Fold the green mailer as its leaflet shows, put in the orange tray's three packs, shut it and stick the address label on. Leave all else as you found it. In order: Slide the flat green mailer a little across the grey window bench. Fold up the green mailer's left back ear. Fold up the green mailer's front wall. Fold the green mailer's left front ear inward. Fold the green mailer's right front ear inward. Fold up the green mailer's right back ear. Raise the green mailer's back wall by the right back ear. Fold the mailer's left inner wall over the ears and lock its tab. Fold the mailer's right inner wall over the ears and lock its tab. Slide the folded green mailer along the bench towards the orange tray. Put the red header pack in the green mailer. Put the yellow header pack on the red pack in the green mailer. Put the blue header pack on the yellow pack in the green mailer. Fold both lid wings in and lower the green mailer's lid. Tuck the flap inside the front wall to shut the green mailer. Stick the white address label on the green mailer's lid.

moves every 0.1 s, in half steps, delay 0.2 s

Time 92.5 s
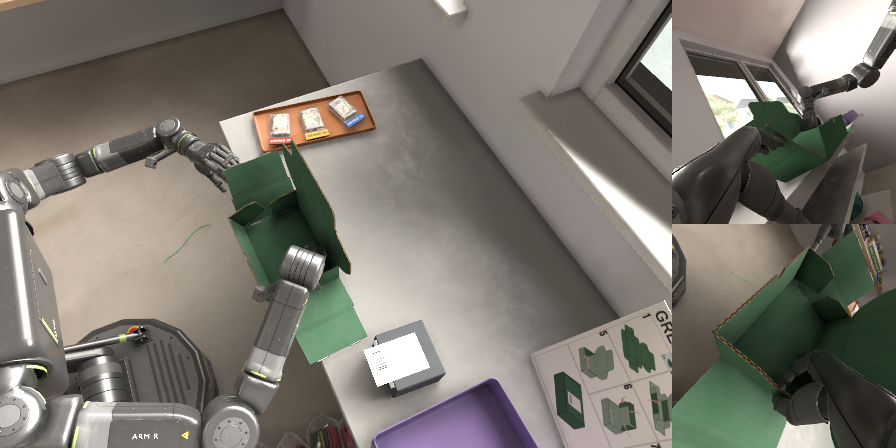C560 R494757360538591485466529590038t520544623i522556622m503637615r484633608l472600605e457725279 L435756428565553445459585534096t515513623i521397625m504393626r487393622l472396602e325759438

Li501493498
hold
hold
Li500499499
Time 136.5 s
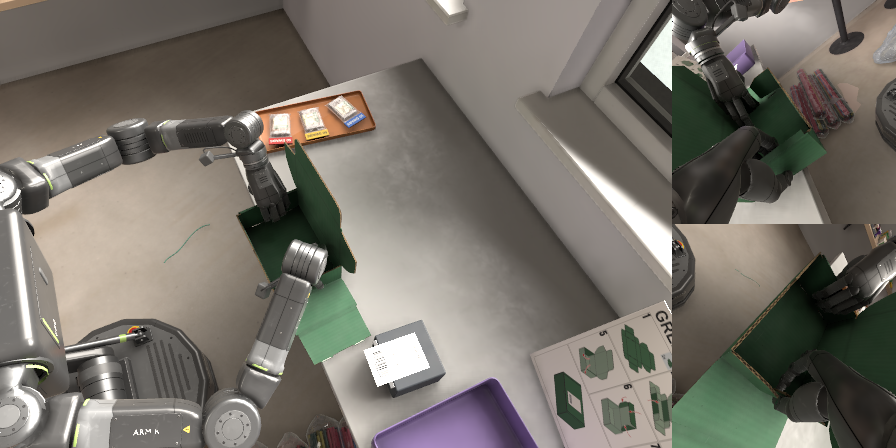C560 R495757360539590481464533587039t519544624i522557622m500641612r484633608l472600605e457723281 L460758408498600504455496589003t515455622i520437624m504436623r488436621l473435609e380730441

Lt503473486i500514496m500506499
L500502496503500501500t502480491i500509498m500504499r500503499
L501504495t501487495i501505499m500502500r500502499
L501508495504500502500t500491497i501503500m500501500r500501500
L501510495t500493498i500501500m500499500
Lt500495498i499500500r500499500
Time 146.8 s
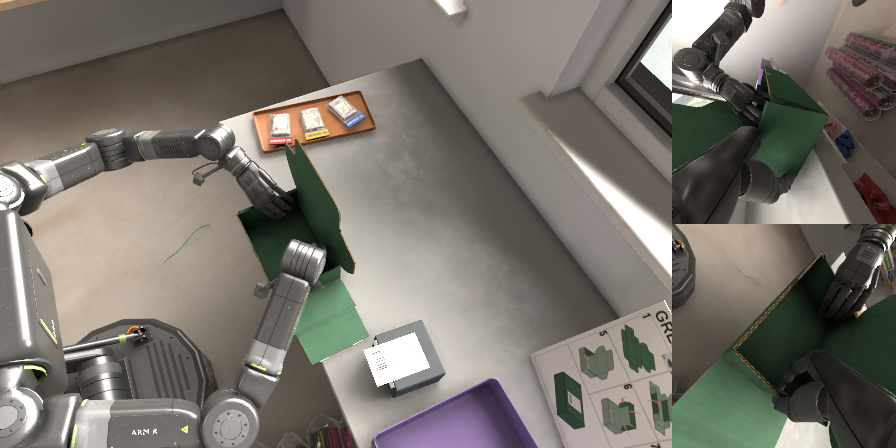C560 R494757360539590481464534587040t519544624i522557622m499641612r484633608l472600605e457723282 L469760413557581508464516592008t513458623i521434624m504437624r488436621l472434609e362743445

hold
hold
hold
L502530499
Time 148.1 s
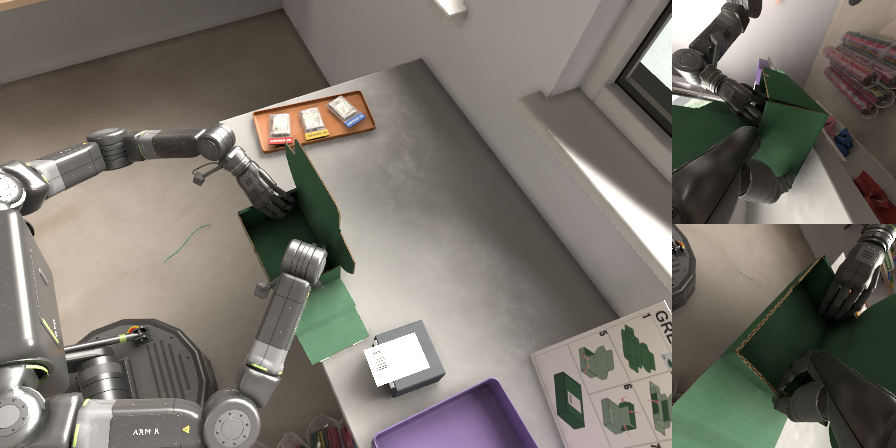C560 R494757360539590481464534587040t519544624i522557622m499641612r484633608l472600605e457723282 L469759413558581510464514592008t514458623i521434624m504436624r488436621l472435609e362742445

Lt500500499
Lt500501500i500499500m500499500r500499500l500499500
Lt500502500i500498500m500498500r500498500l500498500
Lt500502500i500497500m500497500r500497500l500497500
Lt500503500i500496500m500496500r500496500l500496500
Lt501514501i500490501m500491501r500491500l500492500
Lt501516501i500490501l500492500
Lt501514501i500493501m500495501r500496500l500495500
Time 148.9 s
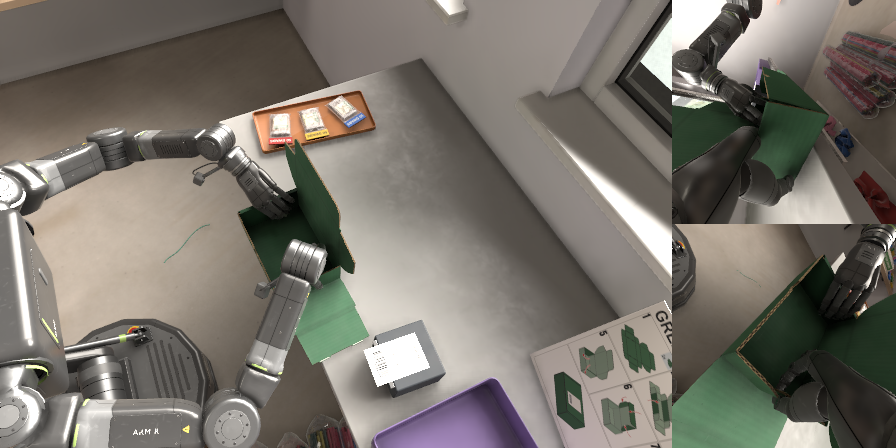C560 R494757360539590481464534587040t519544624i522557622m499641612r484633608l472600605e457723282 L469759413558581509464515592014t514462624i521431624m504434624r488433621l473432609e362742445

Li500499500m500499500
Lt500504500i500502500
Li500504500
L498500497502498503500i500504500
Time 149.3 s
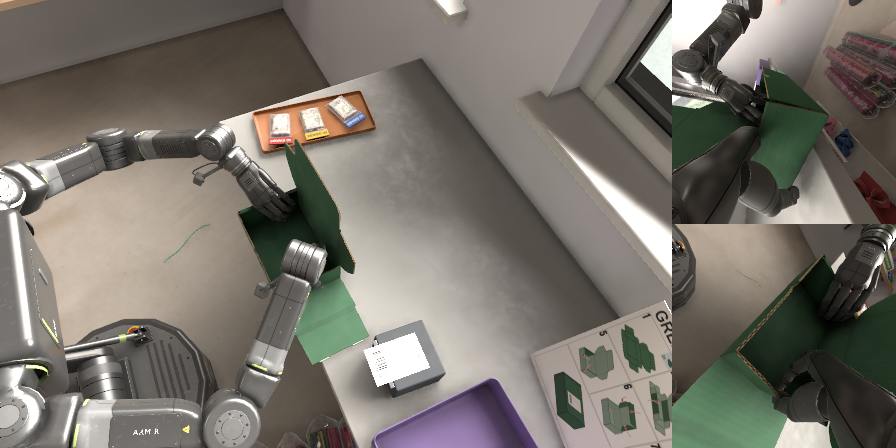C560 R494757360539590481464534587040t519544624i522557622m499641612r484633608l472600605e457723282 L469759413558581509464515592039t515477625i521422625m504426625r488426621l473425609e362742445

L497484490502498511500i500503500
L495470484502496515500i500502500
L495460484503496517500
L495468487502498515500
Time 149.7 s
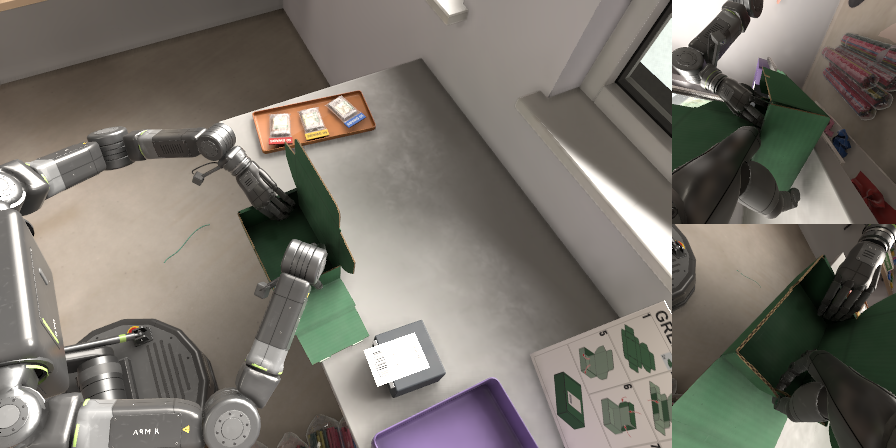C560 R494757360539590481464534587039t520544624i522557622m499641612r484633608l472600605e457723282 L468759412555583510463513592038t515479625i521426625m504427625r488427621l473425609e364741446

hold
L499496498
hold
hold
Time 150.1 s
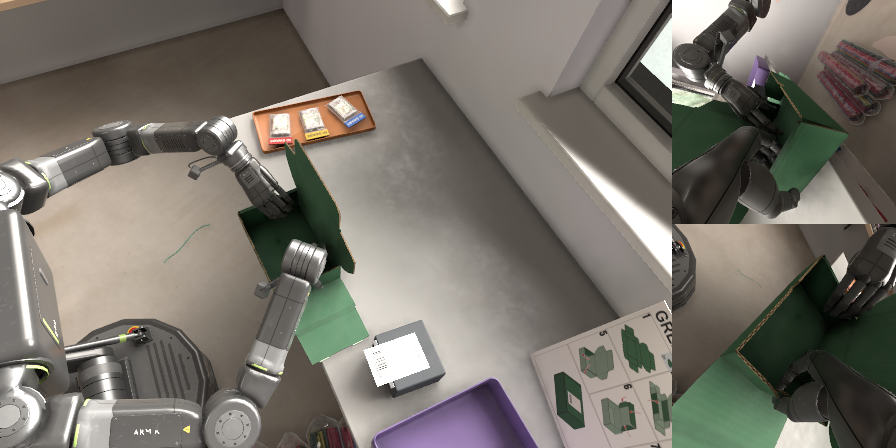C560 R494757360539590481464534587040t520544624i522557622m499641612r484633608l472600605e457723282 L467753410546588511461509592038t515479625i521427625m504427625r488427621l473425609e368737446

R498518492 L495476496496498516500t500506500i500494500m500495500r500494500l500494500
L493454492491496533500t500511500i500489500m500489500r500488500l500489500e545452497
R495516491 L494438490492496542500t500513500i500487500m500487500r500487500l500489500
R492516491 L493442488490496543500
R491516489490500499500 L500450479491498540500
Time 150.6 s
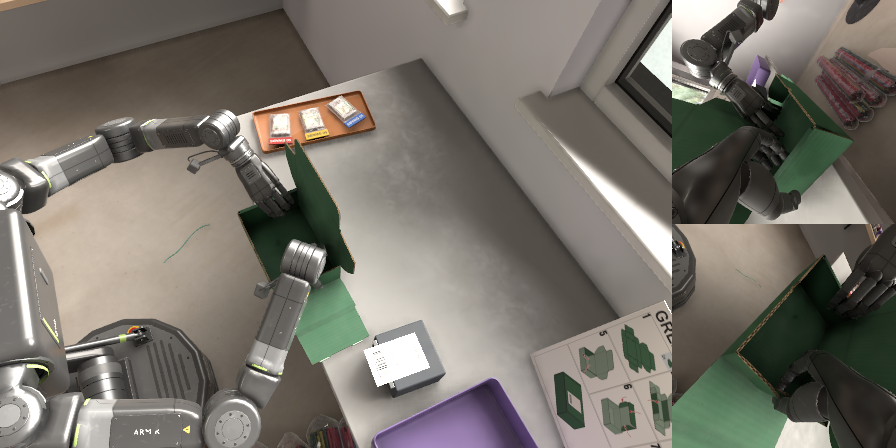C560 R494757360539590481464534587040t519544624i522557622m499641612r484633608l472600605e457723281 L466748409536593509459507591047t515484625i521422625m504422625r488421621l473419610e372732446

R491516489 L510460469491498533500l500498500
L522474457494500522500
L527492452496500514500
L528514453496500509500
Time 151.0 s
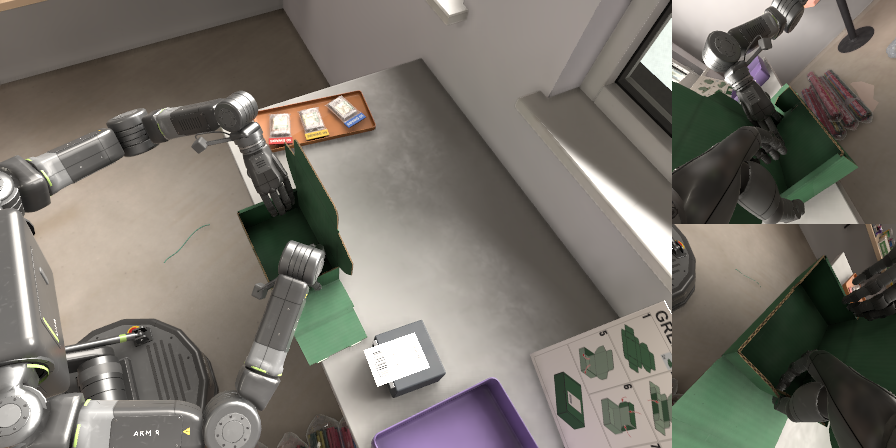C560 R493757359539590481465534587040t519544624i522557622m498641612r484633608l472600605e457723280 L465738405508600503456501590065t515493625i521413625m504413625r488413621l473412609e385722441

L524530461497500506500
L513548479
L504560491
L500568500
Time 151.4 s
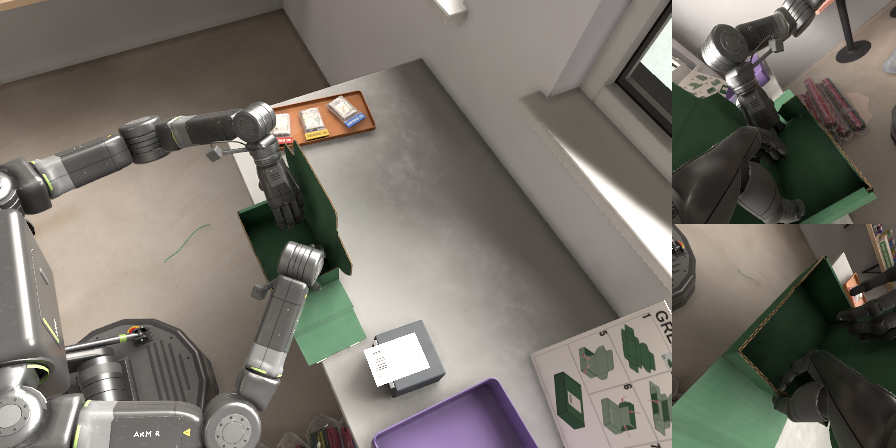C560 R493757359539590481465534587040t519544624i522557622m498641612r484633608l472600605e457723280 L470740396500600501456500590065t515493625i521413625m504413625r488413621l473411609e393720434

L498566501
L498556501
R497514495 L499544498
R497508495 L499536498
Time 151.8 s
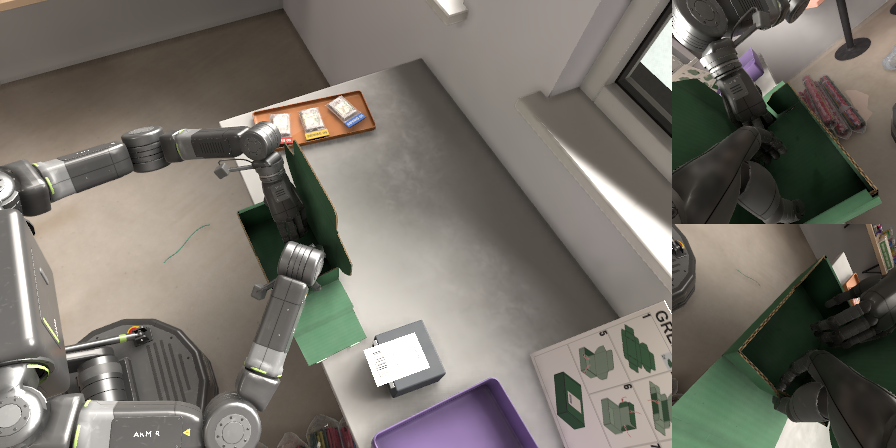C560 R493757359539590481465534587040t519544624i522557622m498641612r484633608l472600605e457723280 L471754395500600500456500590065t515493625i521413625m504413625r488413621l473411609e391727432

R497502495 L499532498
R497496495 L498528501
R498492497t502521490m505493505 L498540501t500499500e496512500
R499494498m502496503 L498542504499498503500
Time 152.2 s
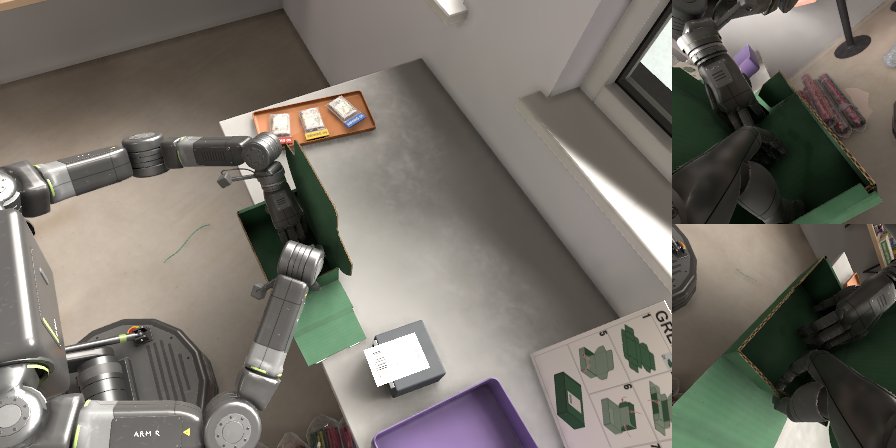C560 R493757359539590480465535587039t519544624i522557622m499641612r484633608l472600605e457723280 L471760394501600500456500590065t515494624i521414625m504414625r488413621l473411609e390731432

Rt503520490m499499500 Li499497500
Rm498501499 Lt501497500m499498501
Rm498502499 Lt501496500
Rm499502499 Li498496501
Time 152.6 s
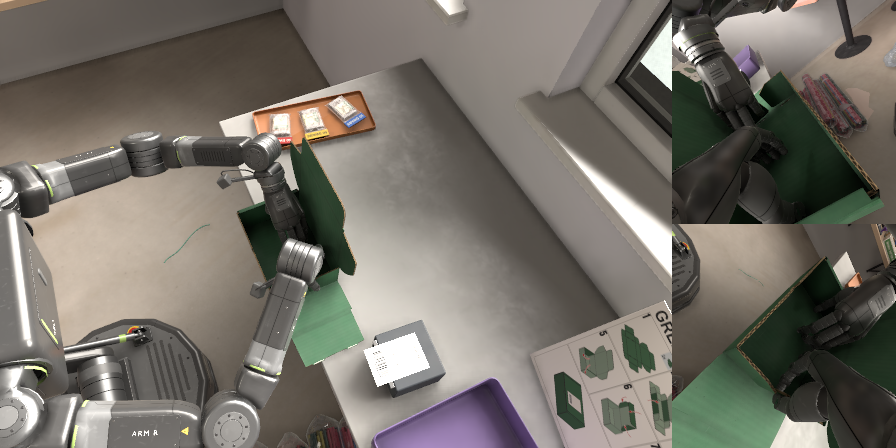C560 R493756358539590479465536586038t519545624i522558622m502637615r484633608l472600605e457722281 L471761394501600500456501590066t515496624i522415625m505414625r488413621l473411609e390730432

R498496501t502510496i500494498m500501500 Lt501495501
R498494501t499500500i500499500m501499501 Li498496501m499498502
Rt500499500i500501500l500501500 Lm499498501
R500492500t500499500i500501500l500502499 Lt501495501i498495500
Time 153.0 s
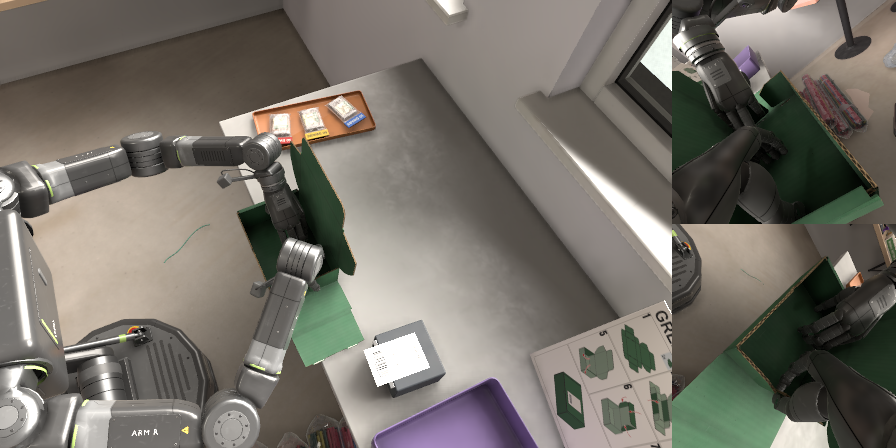C560 R493756358539589478465537586039t520545624i522558622m500639614r484633608l472600605e457722281 L471761394501600499456501590066t515495624i522415625m504413625r488413621l473411609e390730432

R500482500t500499500i500502500 Lm499498501
R502462499t500497500i500503500m501498501r500499501l500503498 Lt501495501i498495500
R499442494t498483500i500516502m502487507r502487508l500503498e508466498
R493424483501500502500t497472500i500522502m502479509r502484509e509458488 Lt501495501i497495499
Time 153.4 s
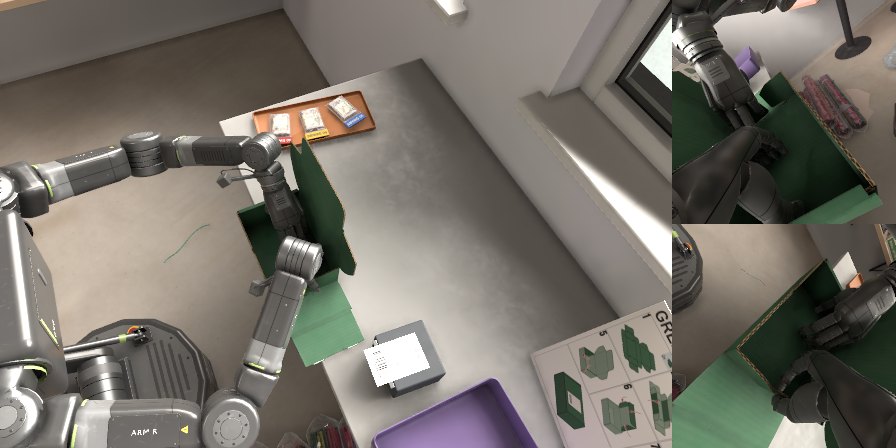C560 R492754358539589477465538586042t519542624i522560623m501638615r484633608l472601604e457721282 L471760394501600499456501590066t515494624i522414626m504413625r488413621l473411609e390730432

R484420461508506507500t497465500i499525502m502477508r502483509 Li498496499
R478430434521514516500t498469500i499522501m501483504r501486506 Li500498499m500501500
R475448408534522527500t499475499i499519500m501489501r501490504 Lt500490500i502504500m500502500
R472464392542526533500t499481498i500514499r501493503 Lt501484499i502508500m500503500
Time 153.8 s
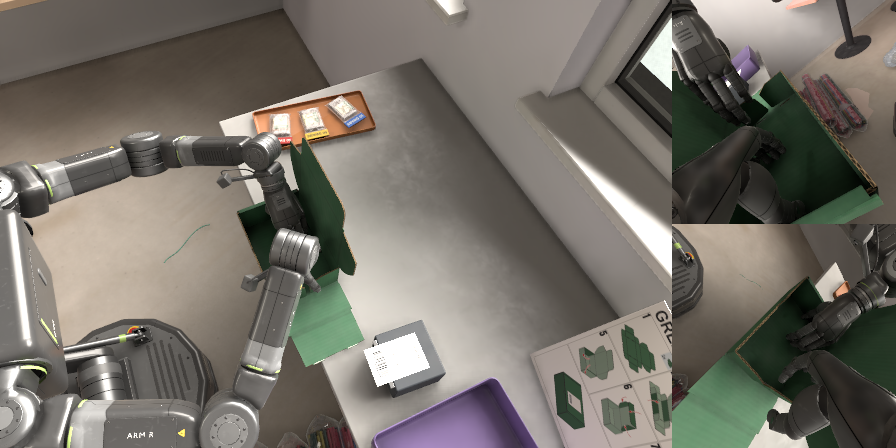C560 R490739354538590479465535587068t517517625i522582625m503618624r486618617l473601604e459715278 L471760394501600500456500590068t515495624i519410625m504413625r488413621l473411609e391730432

R469476386546530536500i500508499m500497500 Lt501481499i501509501m499504501
R468482385547530537500i500506499 Lt500482500
R467496396547528533500e416528348 Lt500485500i500508501m499502501
R471520418544526523500t500499500e404516359 Lt500487500i501506500
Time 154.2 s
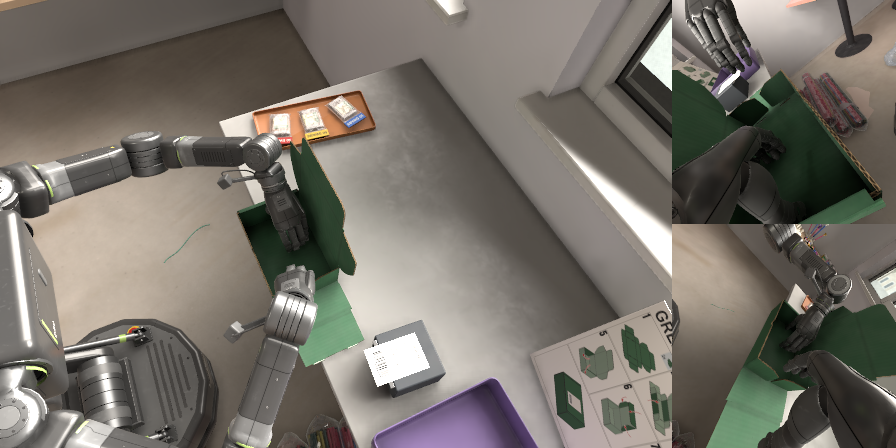C560 R483731334517599502478502597096t515490623i521602625m504608625r487608622l473601604e453721252 L472761394501600500456500590069t515496624i520410625m505414624r488413621l473411609e391730432

R472538435541526515500e395504371 Lt500489500m500501500
R476546454535522508500 Lt500490500i501505500
R480548470527516503500 Lt500491501i500504501m500500501
R483550480523514500500 Lt500492501i500503501
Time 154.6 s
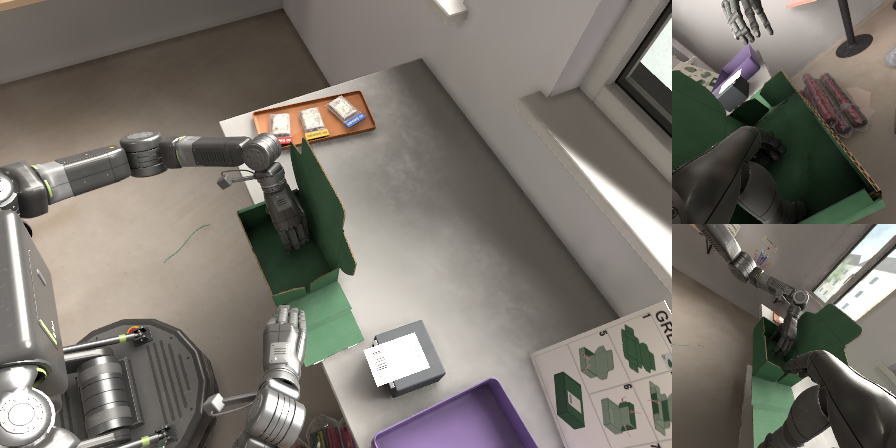C560 R476734316503595532499468595096t515488623i521606624m504607625r488607622l473602604e434725223 L472761394501600500455500590068t515496624i520411625m505415625r488413621l473411609e390730432

R485552483521514500500 Lt500494501m499499501
R486554485521514500500 Lt500492500m499500500
R487556486521514500500e452500473 Lt500488500i501506500m500501500
R487556489520514498500e449532484 Lt501485500i501507500m500502500
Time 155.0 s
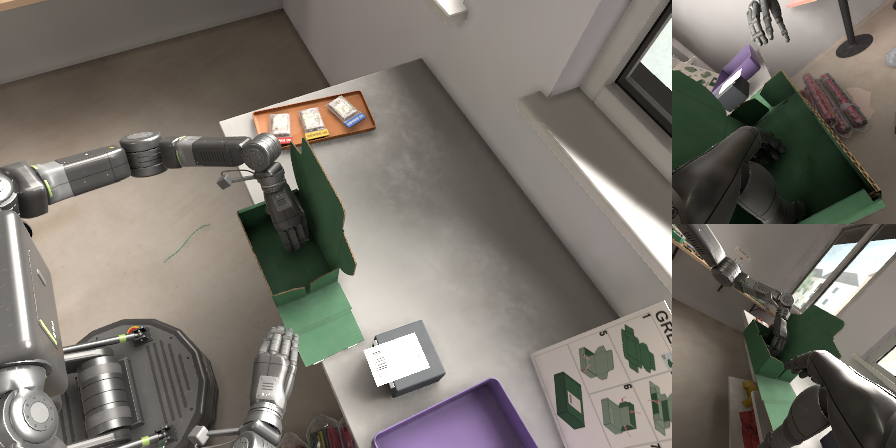C560 R472743311508587549509451587096t515488623i521606624m504607625r488607622l473602604e419721209 L472761394501600500455500590068t515496624i520411625m504415625r488413621l473411609e390730432

R489558488520514498500e437570495 Lt501486500
R490566487523516496500e421606511 Lt500488500i501506500m500501500
R492584491528520496500e403634533 Lt500490500i500505500
R498594497528522493500e400644558 Lt500491501i500504501m500500501
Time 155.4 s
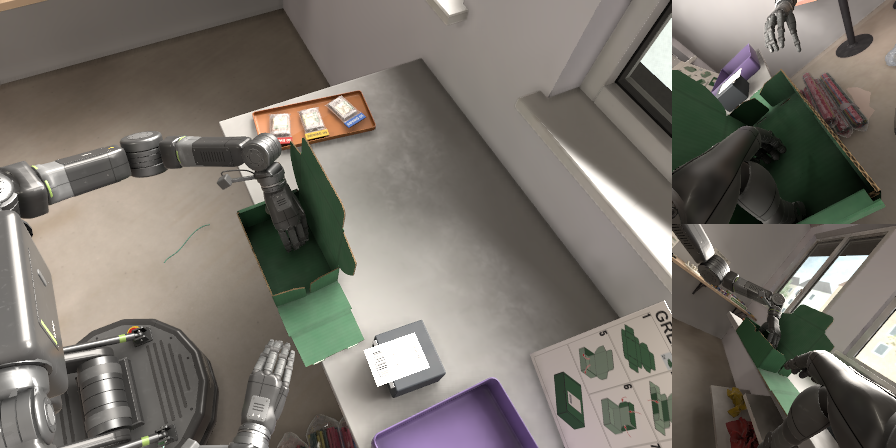C560 R469754308515578561516438576096t515488623i521606624m504607625r488607622l473602604e407728206 L472761394501600500455500589068t515496624i520410625m504414624r488413621l473411609e390730432

R505594504527522491500e407634579 Lt500493501
R509586508524520490500e422612592 Lt500494501i501503501
R509580511523518491500e435592595 Lt500493500
R508560509518514494500e457562574 Lt500489500i501505500m500501500
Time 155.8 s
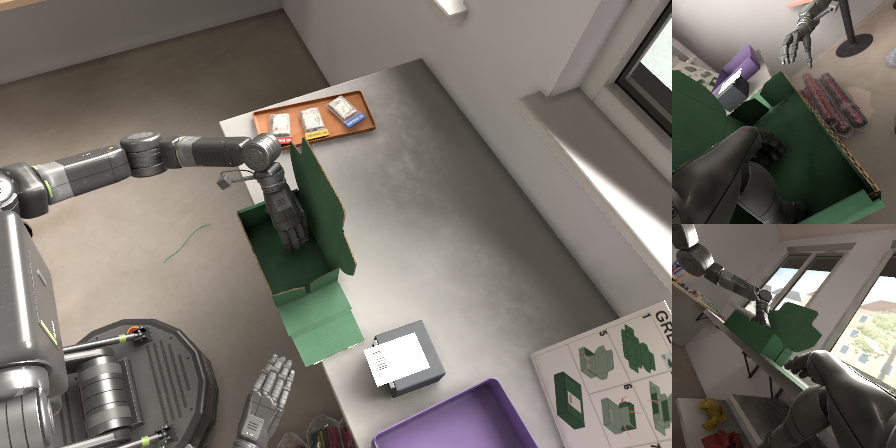C560 R469771307529563572523423559096t515488623i521606624m504607625r488607622l473602604e388756217 L472761394501600500455500589068t515496624i520411625m504414625r488413621l473411609e390730432

R504532507 Lt500486500i500507500m500502500
hold
Lt500489500i500506500m500501500
Lt500490500i501505500
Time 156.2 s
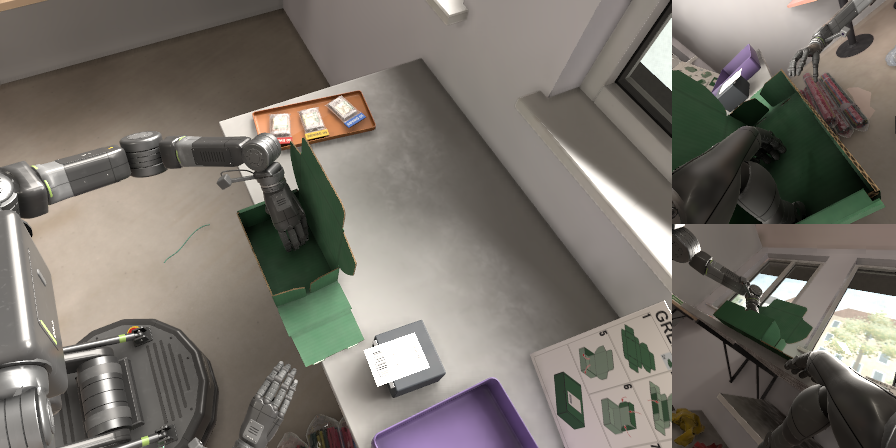C560 R470783309539552576524415546096t515488623i521606624m504607625r488607622l473602604e378769231 L472761394501600500455500589068t515495624i520410625m504414625r488413621l473411609e391730432

Lt500492501i501504501m500500501
Lt500493501i501503501
Lt500494501
R505502504 Lt500493500
Lt500489500i501505500m500501500
Lt501487500i501506500
